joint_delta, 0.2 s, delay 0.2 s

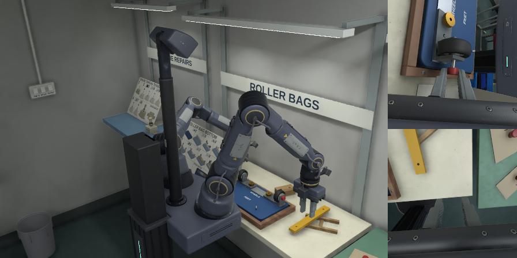R joints 51 6 15 119 -26 45 -19, 293 -418 183, 0 -1 -100, 0 -100 1, 32. L joints 29 68 36 79 -20 82 -60, 415 126 83, -62 -49 -61, -70 0 71, 18. Torso joints 589. Base. Camera -691 -1155 1030, 51 77 -38, 82 -57 -6

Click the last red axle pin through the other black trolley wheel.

R501501499498501501498500 L483513504507510473515491 B500500500
